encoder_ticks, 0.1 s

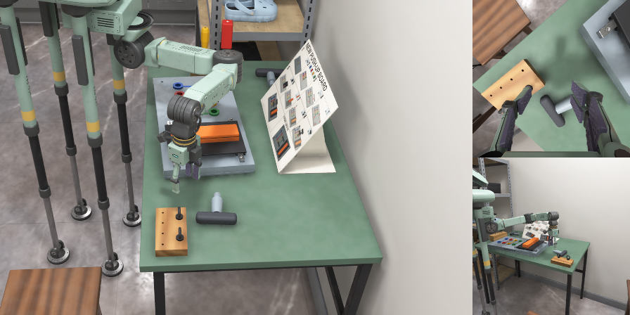R joints 14 97 80 90 84 100 97, 512 -469 114, 1 0 -100, 37 93 0, 70. Torso joints 607. Base. Camera 786 -1621 1197, -9 76 -64, 98 16 6
2204,3148,2958,3068,3000,3188,3155,70,607,0,0,2048

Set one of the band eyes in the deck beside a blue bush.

2236,3144,2960,3024,3009,3187,3354,70,607,0,0,2048
